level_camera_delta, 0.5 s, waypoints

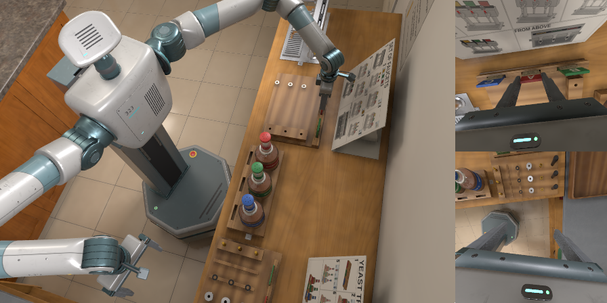R -383 961 123, 0 100 0, -52 0 -85, 128. L 244 1251 849, 0 100 0, -27 0 -96, 56. Base. Camera 1345, -13 89 45, 99 14 0

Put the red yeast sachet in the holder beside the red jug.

R500500500500500500500 L442453464500500500499 B500500500
